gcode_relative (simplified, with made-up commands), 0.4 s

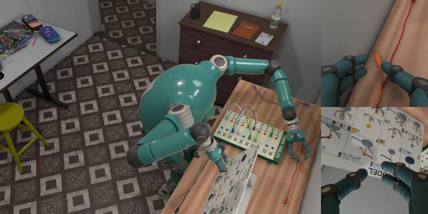R 368 -397 1079, 46 21 -86, -49 87 -5, 22, tips 0 -20 145, 12 19 146, -12 19 146. L 680 32 812, 57 -62 -54, -82 -34 -46, 22, tips 0 20 145, 12 -19 146, -12 -19 146. Base. Camera 488 -1174 2193, -33 61 -72, 88 48 0

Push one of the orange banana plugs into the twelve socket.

T1 G91 G1 X0.0 Y0.0 Z0.0 A0.0 B0.0 C0.0 S21.4
T2 G91 G1 X8.9 Y-10.9 Z-10.2 A-0.1 B0.0 C-0.6 S17.0
T2 M100 (thumb) 0.0 -3.9 -1.0
T2 M100 (index) 0.0 2.3 0.1
T2 M100 (middle) 0.0 1.4 0.1
